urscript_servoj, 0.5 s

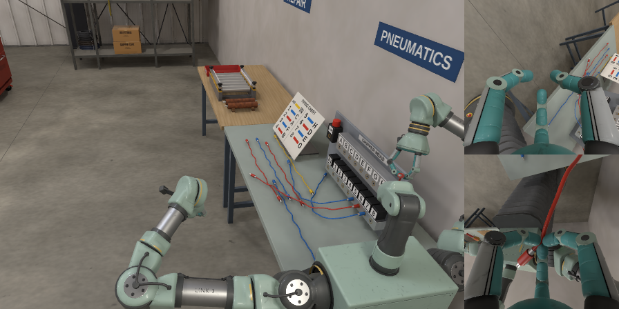R joints 141 50 -108 94 -86 144 -49, 330 -254 470, -33 26 -91, -67 -74 3, 3, tips 0 -10 132, 7 6 132, -6 5 132. L joints 128 86 -101 124 -125 97 9, 447 431 330, 62 0 -79, 79 0 62, 31, tips 0 24 147, 20 -12 147, -20 -11 146. Torso joints 406. Base. Camera -471 490 1112, 83 -18 -52, -19 -98 4
servoj([2.4683, 0.8773, -1.8797, 1.6479, -1.4987, 2.5050, -0.8602]) # right
rq_move(250) # right
set_thumb([0.000, -0.010, 0.132]) # right
set_index([0.007, 0.006, 0.132]) # right
set_middle([-0.006, 0.005, 0.132]) # right
servoj([2.2371, 1.5044, -1.7598, 2.1641, -2.1888, 1.6924, 0.1493]) # left
rq_move(199) # left
set_thumb([0.000, 0.024, 0.147]) # left
set_index([0.020, -0.012, 0.147]) # left
set_middle([-0.020, -0.011, 0.146]) # left
set_torso([0.406])
set_base([0.000, 0.000, 0.0000])

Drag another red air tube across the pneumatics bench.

servoj([2.4688, 0.8779, -1.8801, 1.6479, -1.4993, 2.5057, -0.8615]) # right
rq_move(255) # right
set_thumb([0.000, 0.000, 0.125]) # right
set_index([-0.006, -0.003, 0.120]) # right
set_middle([0.005, -0.004, 0.120]) # right
servoj([2.2372, 1.5037, -1.7597, 2.1650, -2.1895, 1.6938, 0.1502]) # left
set_index([0.021, -0.012, 0.147]) # left
set_middle([-0.021, -0.012, 0.146]) # left
set_base([0.000, 0.013, -0.0016])
